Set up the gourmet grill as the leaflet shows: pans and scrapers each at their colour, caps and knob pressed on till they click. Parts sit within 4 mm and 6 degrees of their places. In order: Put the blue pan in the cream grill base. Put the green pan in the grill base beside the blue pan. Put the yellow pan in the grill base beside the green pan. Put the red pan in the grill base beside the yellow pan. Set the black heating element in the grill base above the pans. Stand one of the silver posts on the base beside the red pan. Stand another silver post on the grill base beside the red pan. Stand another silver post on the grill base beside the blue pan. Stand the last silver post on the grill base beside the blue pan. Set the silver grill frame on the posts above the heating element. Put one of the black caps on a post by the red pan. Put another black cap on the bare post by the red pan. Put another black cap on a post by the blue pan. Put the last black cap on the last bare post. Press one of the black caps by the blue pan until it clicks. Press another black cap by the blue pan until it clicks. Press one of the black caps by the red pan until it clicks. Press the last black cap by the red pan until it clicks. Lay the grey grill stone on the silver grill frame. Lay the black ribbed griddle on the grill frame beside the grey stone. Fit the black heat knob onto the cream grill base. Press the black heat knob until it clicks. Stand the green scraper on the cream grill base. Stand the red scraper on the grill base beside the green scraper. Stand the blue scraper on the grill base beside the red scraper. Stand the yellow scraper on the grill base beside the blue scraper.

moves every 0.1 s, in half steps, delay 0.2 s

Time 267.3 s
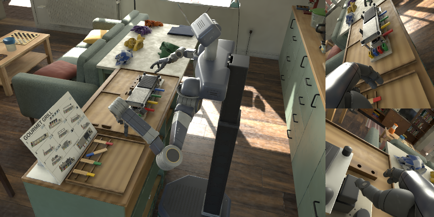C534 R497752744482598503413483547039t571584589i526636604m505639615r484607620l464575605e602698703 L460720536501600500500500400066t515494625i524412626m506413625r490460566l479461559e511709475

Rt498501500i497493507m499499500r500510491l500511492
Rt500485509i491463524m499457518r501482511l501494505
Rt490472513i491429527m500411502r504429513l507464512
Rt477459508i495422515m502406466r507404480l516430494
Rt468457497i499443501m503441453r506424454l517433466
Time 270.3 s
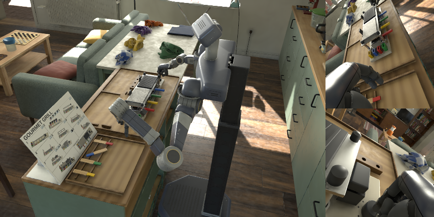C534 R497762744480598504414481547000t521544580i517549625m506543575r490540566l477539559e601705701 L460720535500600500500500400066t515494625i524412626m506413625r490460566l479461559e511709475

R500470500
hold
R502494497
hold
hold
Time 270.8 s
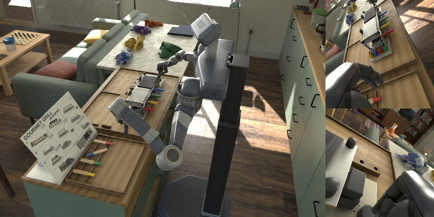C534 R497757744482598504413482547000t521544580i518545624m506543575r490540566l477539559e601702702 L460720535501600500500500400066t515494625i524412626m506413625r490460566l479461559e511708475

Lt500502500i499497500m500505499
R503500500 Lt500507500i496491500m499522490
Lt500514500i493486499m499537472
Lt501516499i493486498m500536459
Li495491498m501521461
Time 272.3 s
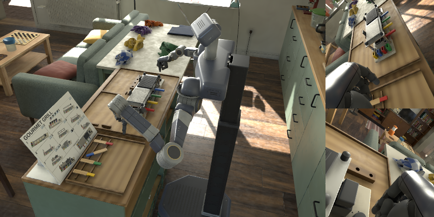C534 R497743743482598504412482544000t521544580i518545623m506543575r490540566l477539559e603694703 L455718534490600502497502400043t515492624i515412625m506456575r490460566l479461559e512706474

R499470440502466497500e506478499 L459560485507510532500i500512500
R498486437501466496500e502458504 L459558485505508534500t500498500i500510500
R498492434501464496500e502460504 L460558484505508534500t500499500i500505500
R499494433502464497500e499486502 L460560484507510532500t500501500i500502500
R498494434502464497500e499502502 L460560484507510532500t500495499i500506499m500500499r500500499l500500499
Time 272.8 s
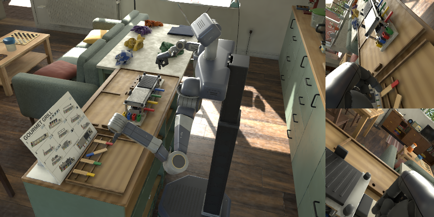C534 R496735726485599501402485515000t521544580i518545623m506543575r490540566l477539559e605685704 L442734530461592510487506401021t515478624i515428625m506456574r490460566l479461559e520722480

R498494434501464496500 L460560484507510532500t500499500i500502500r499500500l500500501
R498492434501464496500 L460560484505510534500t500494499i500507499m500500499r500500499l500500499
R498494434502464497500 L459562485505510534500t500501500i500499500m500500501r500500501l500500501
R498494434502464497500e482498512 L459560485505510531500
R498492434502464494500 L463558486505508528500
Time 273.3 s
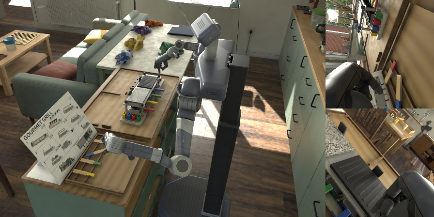C534 R496734708489599499403489480000t521544580i518545623m506543575r490540566l477539559e603687705 L429751527437575521476506403014t515474624i516433625m506456573r490460566l479461559e524734490

R499492433502464494500 L477552491503506520500i499499500
R501492434502466497500 L491542496
R500494436502466497500e474494516 L500522497500500503500
R498494434502464497500e464492519
R499494433501464496500e462496519
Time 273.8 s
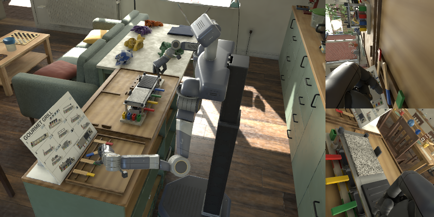C534 R495732690494600499414494449000t521544580i518545623m506543575r490540566l477539559e596685709 L423763525428564526470505405018t515477624i515430625m506456575r490460567l479461560e524740495

R498494434501464496500e456496520
R498494434502464497500e452496519
R498494434502464497500e444494519
R498504437502466497500e446496517
R499516443501470496500
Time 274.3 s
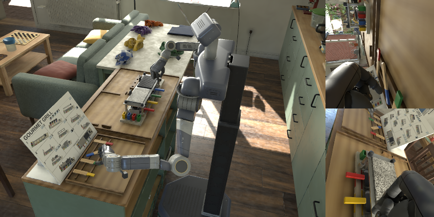C534 R494731671498600499437498422000t521544580i518545623m506543575r490540566l477539559e584683714 L423763525428564526471505405018t515477624i515430625m506456575r490460567l479461560e524739495

R500530463500480497500
R502538484500492500500
R504524495
R504506498500500500500
R502500501
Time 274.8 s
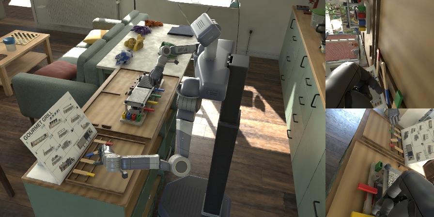C534 R494737663500600500450500413000t521544580i518545623m506543575r490540566l477539559e576687716 L423763525428564526471505405018t515477624i515430625m506456575r490460567l479461560e524739495

hold
L502502501t500497500i500502500
R503498500 L503516500m500500499r500500499l500500499
L503532500t500498500m501500500
L503538500t500498500i500503500
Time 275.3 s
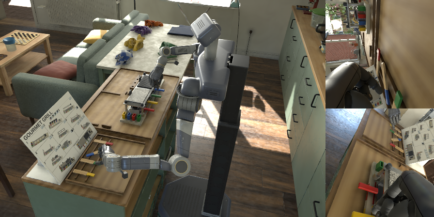C534 R494738663500600500450500413000t521544580i518545623m506543575r490540566l477539559e576687716 L423765525428564526471505405016t515475624i515431625m506456574r490460567l479461560e524740496

L503534500499502502500t500493499i501507499m500500498r500499498l501499498
L503518500t500499500i500501500m499500500r500499500l501500500
Lt500495499i500505499m499500499r500500499
Lt499504501i499497501m500500501r500500501
Lt500503501m500500501l500500501
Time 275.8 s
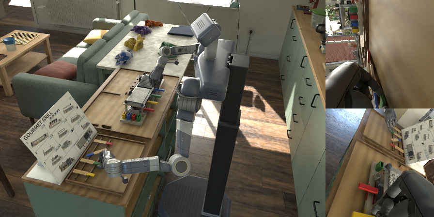C534 R494737663500600500450500413000t521544580i518545623m506543575r490540566l477539559e576687716 L424771525428564526470504405008t515470623i516436625m506456573r490460565l479461559e524741498

Lt500501501i500500501r500500501
Lt500495500i500505500
hold
Lt500495500i501506500
Lt500496500i501505500
Lt500500499i500502500
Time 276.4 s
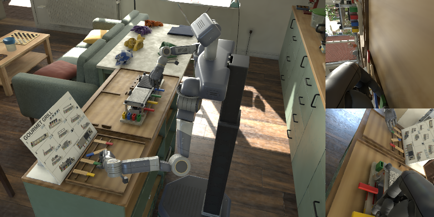C534 R494737663500600500450500413000t521544580i518545623m506543575r490540566l477539559e576687716 L424771525428564526470504405006t515468624i515438626m506456574r490460566l479461560e524741498

Lt500495498i500505498m500500499r500500499l500500499
Lt501491497i501509496m500500497r500500497l500500498
Lt501488497i502511496l501500497
Lm500500497r500500497
Li501509497m500500497r500500497l501499497
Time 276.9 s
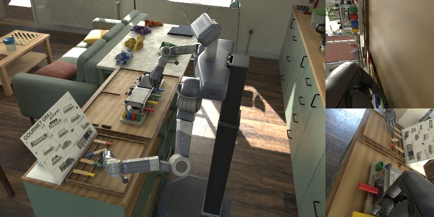C534 R494737663500600500450500413000t521544580i518545623m506543575r490540566l477539559e576687716 L424771525428564526470504405004t515468624i516441625m506456573r490460564l479461558e524741498

Lm500500497r500500497
Lm500500497r500500497l500500498
Lm500500497r500500497l500500498
L502480501
L503458502501500498500m500500497r500499497l500499498e499488484
L508438513500500493500e495480476
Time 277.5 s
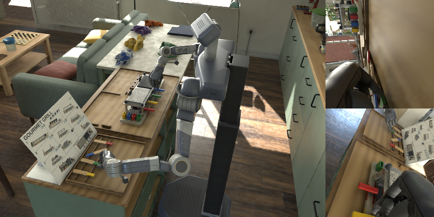C534 R494737663500600500450500413000t521544580i518545623m506543575r490540566l477539559e576687716 L424771525428564526470505405003t515467624i516441625m506456567r490460559l479460554e524741497

L515428531499502484500m500500497l500499498
L522440548499506474500
L527460559499508467500m500499498r499499499l500499499
L528470564500506466500
L528472564500506466500e459472485
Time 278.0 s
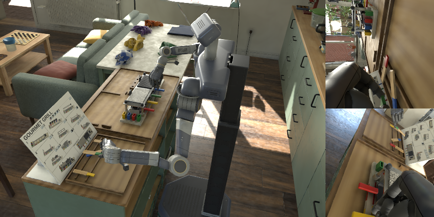C534 R494737663500600500450500413000t521544580i518545623m506543575r490540566l477539559e576687716 L428756533439574527468508406004t515467624i516441625m506456564r491459557l479459551e519735491

L529472563497508466500r500498499e455470487
L530474564497508466500e450472494
L529474565500506466500e448474500
L528474564500506466500
L528474564499506464500
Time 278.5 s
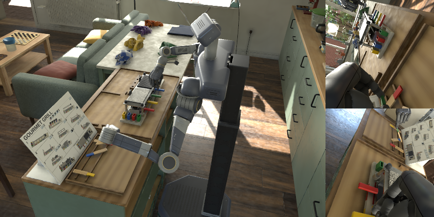C534 R494738663500600500450500413000t521544580i518545623m506543575r490540566l477539559e576687716 L436749551469591529466518407004t515467624i516441625m506455563r490457556l478458551e507728489

L526474566499506464500
L528476564500506466500
L528476564500506466500e448480524
L528476564500508466500e448478527
L528476564499508467500
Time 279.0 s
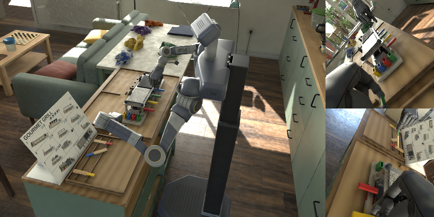C534 R494737663500600500450500413000t521544580i518545623m506543575r490540566l477539559e576687716 L444743567499596528468527409004t515467624i516441625m506455563r490457556l478458551e495723493

L528476564497506466500
L529478565499506464500
L529478565500506466500
L528478564500506466500e464490546
L529478563499506464500
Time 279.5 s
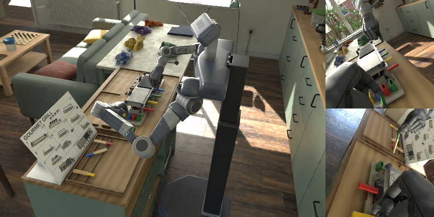C534 R494738663500600500450500413000t521544580i518545623m506543575r490540566l477539559e576687716 L454736587536590525473536411004t515467624i516441625m506455563r490457556l478458551e480719506

L530478564497506466500
L529482563499506467500
L527488559501506468500
L520506541499504477500
L512526521500502490500e498508520
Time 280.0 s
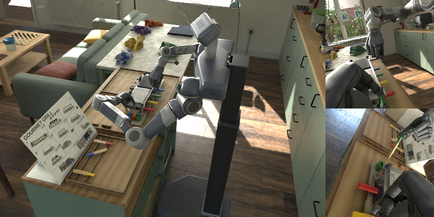C534 R494738663500600500450500413000t521544580i518545623m506543575r490540566l477539559e576687716 L462730605565573520480542411004t515467624i516441625m506455563r490457556l478458551e473719520

L505524506501500496500e501504506
hold
hold
L502500497
hold
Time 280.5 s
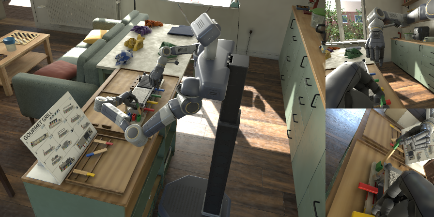C534 R494737663500600500450500413000t521544580i518545623m506543575r490540566l477539559e576687716 L464734610571567519483543411004t515467624i516441625m506455563r490457556l478458551e473720523

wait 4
L500500497502500504500
L500498497503498507500
L501498498501498508500
L501498498503498507500
hold
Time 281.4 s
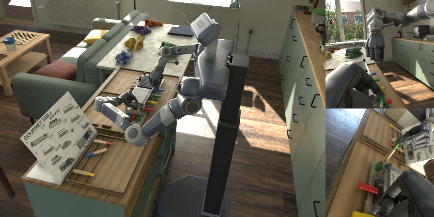C534 R494738663500600500450500413000t521544580i518545623m506543575r490540566l477539559e576687716 L464734610569570520482543412004t515467624i516441625m506455563r490457556l478458551e473720522

hold
Lt502489497
hold
hold
L504500495500500503500
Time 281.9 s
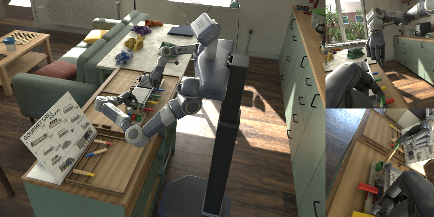C534 R494738663500600500450500413000t521544580i518545623m506543575r490540566l477539559e576687716 L464734610567571521482544412004t515467624i516441625m506455563r490457556l478458551e474720521

L503504492
L500506490
L499508487
L498508486
L498508489497500500500
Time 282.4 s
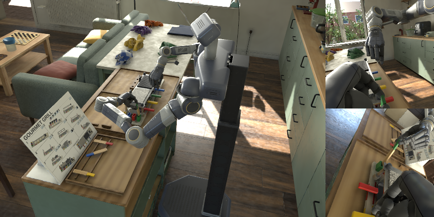C534 R494737663500600500450500413000t521544580i518545623m506543575r490540566l477539559e576687716 L464735608566572521481544412004t516467624i516441625m506455563r490457556l478458551e475721520

L504500505485500504500
L510494524471500509500
L511494535466500510500
L512498538464500509500e465452531
L511502540464498509500e466448537
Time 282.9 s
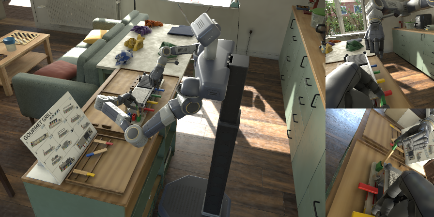C534 R494737663500600500450500413000t521544580i518545623m506543575r490540566l477539559e576687716 L464736610563577510480530407004t515467624i516441625m506455563r490457556l478458551e470716523

L510506537469498509500
L508514523481500506500
L505522506
L504524498
L502520497
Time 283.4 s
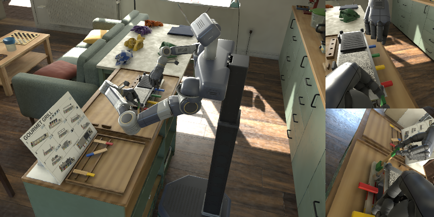C534 R494738663500600500450500413000t521544580i518545623m506543575r490540566l477539559e576687716 L466739618558581490479503402004t516467624i516441625m506455563r490457556l478458551e465708531

L500510497
hold
hold
hold
Lt501494499i501505499
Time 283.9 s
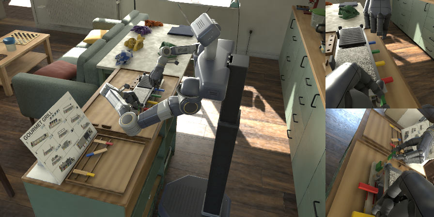C534 R494738663500600500450500413000t521544580i518545623m506543575r490540566l477539559e576687716 L466742618558581490479503402004t516467624i516441625m506455563r490457556l478458551e466709531

Lt501500500i500501500
Lt500502500i500499500
Lt500503500i500498500
Lt500503500i500496500
Lt500507500i500491500m500500502r500501502l500501501
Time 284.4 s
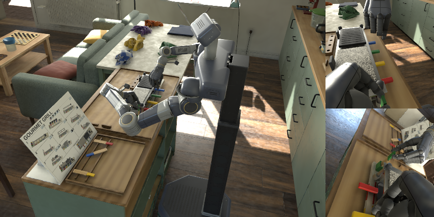C534 R494738663500600500450500413000t521544580i518545623m506543575r490540566l477539559e576687716 L466742618558581490479503402007t516469624i516439625m506455563r490457556l478458551e466709531

Lt499507500i499492500m500501506r500504504l501503503
Lm500501504r500501505l501502505
Lm500500506r500501503
Lm500500503r500500506l500500502
Ll500500502
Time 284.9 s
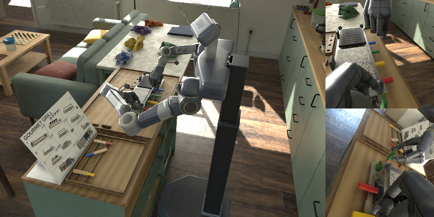C534 R494738663500600500450500413000t521544580i518545623m506543575r490540566l477539559e576687716 L466742618558581490479503402018t515476624i515430625m506456567r490459559l479461554e466709531

Lm500500502r500501504
L502484497m500500502r500500502l500500502
L502462497m500500502l500500502
L499444492501500506500m500500502e490472493
L494436481503500512500l501500502e490462480
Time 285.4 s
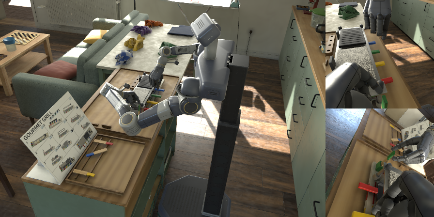C534 R494738663500600500450500413000t521544580i518545623m506543575r490540566l477539559e576687716 L466740618558581490479503402019t515477624i515430626m506456572r490460566l478461558e465708531

L488452469505500521500m500500502
L483488458509500529500
L480514453510500534500
L479524450510500534500
L479524450510500534500
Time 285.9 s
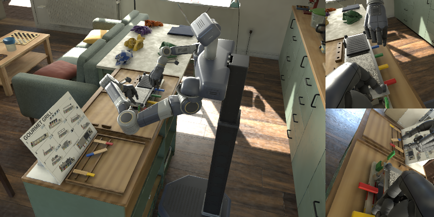C534 R494738663500600500450500413000t521544580i518545623m506543575r490540566l477539559e576687716 L463730612545589494479504402019t515477624i515430626m507456574r490460566l479461560e465703523

L478524452509500536500e528512444
L478524452509502536500e531510443
L479526450509502536500e537516445
L481526452509500536500
L480526453510500534500
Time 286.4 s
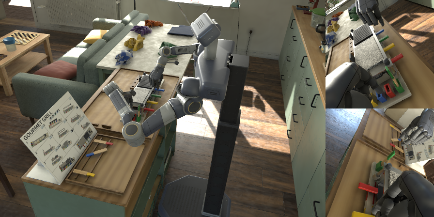C534 R494738663500600500450500413000t521544580i518545623m506543575r490540566l477539559e576687716 L454738598509600503476505403019t515477624i515430626m507456574r490460566l479461560e475708504

L478524452510500534500
L478526452509500536500
L480526453509500536500e564534462
L480526453509500536500e569534466
L478528452509500536500
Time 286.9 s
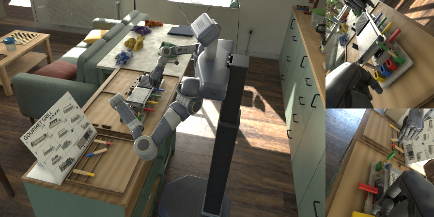C534 R494737663500600500450500413000t521544580i518545623m506543575r490540566l477539559e576687716 L446745586475596512475506403019t515477624i515430626m507456574r490460566l479461560e491717492

L478528452510502534500
L478528452510502534500
L478528452509500536500
L478530455509500536500e578538505
L478530455507500535500
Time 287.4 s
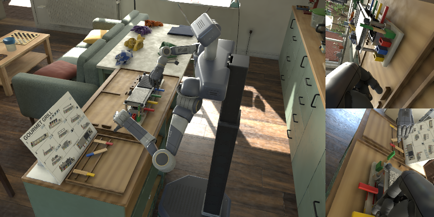C534 R494737663500600500450500413000t521544580i518545623m506543575r490540566l477539559e576687716 L438752573445581521472506404019t515477624i515430626m507456574r490460566l479461560e514730488

L483532463506500526500
L489538477504500518500
L495534489
hold
hold
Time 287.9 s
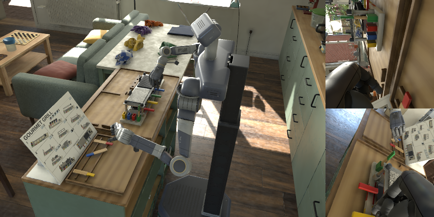C534 R494737663500600500450500413000t521544580i518545623m506543575r490540566l477539559e576687716 L433761564427564525471505404019t515477624i515430626m507456574r490460566l479461560e528738493

hold
hold
L504518498t500497500i500503500
L502538497t500495499i500505499l500500499
L502542497t500497500i500503500l499500500
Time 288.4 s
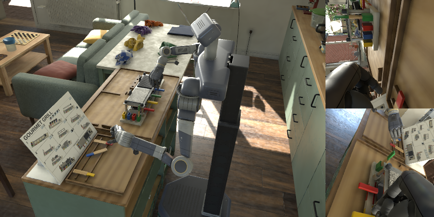C534 R494737663500600500450500413000t521544580i518545623m506543575r490540566l477539559e576687716 L433764564427564525471505404018t515477624i515430626m507456574r490460566l479461560e528738493

L501536498t500496499i500504499l500500499
L503520500t500501500i500499500l500500501
Lt500501500i500499500l501500500
hold
hold
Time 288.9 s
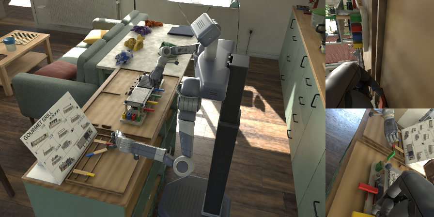C534 R494737663500600500450500413000t521544580i518545623m506543575r490540566l477539559e576687716 L433771564427564525471505404014t515474624i515433625m507456574r490460566l479461560e530741496

L501500498t500497500i500503500
Lt500496500i500504500
Li500504500
Lt500497500i500504500
Lt500497500i500504500
Lt500497500i501504500
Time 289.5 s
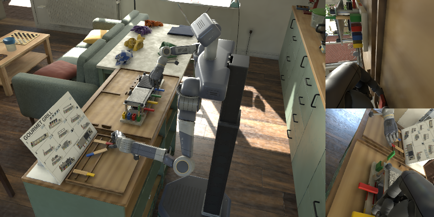C534 R494737663500600500450500413000t521544580i518545623m506543575r490540566l477539559e576687716 L433772564427564525471505404008t515470624i515437625m507456574r490460566l479461559e530741496

Lt500497500i501505500
Lt500501500i500501500
Lt500496499i500505498m500500499r500500499l500500499
Lt501491497i501508497m500500497r500500497l500500497
Lt501488497i502510497
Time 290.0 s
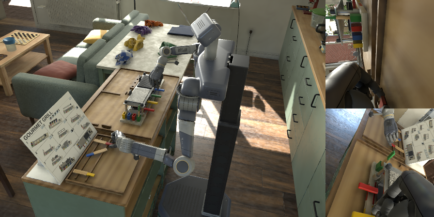C534 R494737663500600500450500413000t521544580i518545623m506543575r490540566l477539559e576687716 L433772564427564525471505404006t515469624i516440626m507456574r490460566l479461559e530741496

Lm500500497r500500497
Lm500500497r500500497l501499498
Li501510496m500500497l501499498
Lm500500497r500500497l501499498
L500494500m500500497r500500497l500500498
